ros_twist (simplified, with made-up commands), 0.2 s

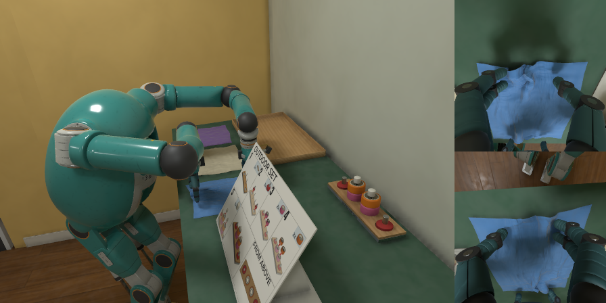R 299 12 38, -1 1 -100, -43 90 1, 75, tips 0 -47 145, 12 46 147, -12 45 146. L 488 105 38, 1 -1 -100, 43 -90 1, 75, tips 0 47 145, 12 -45 147, -12 -46 147. Base. Camera 716 -906 667, -27 86 -43, 96 25 -9

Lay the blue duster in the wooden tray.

right_twist: {linear: {x: 0.021, y: 0.004, z: -0.023}, angular: {x: 0.00, y: 0.00, z: 0.00}}
right_gripper: {position: 0.075}
right_thumb: {thumb_x: 0.000, thumb_y: 0.000, thumb_z: 0.000}
right_index: {index_x: 0.000, index_y: 0.000, index_z: 0.000}
right_middle: {middle_x: 0.000, middle_y: 0.000, middle_z: 0.000}
left_twist: {linear: {x: -0.026, y: -0.012, z: -0.017}, angular: {x: 0.00, y: 0.00, z: 0.00}}
left_gripper: {position: 0.076}
left_thumb: {thumb_x: 0.000, thumb_y: 0.000, thumb_z: 0.000}
left_index: {index_x: 0.000, index_y: 0.000, index_z: 0.000}
left_middle: {middle_x: 0.000, middle_y: 0.000, middle_z: 0.000}
cmd_vel: {linear: {x: 0.000, y: 0.000}, angular: {z: 0.00}}
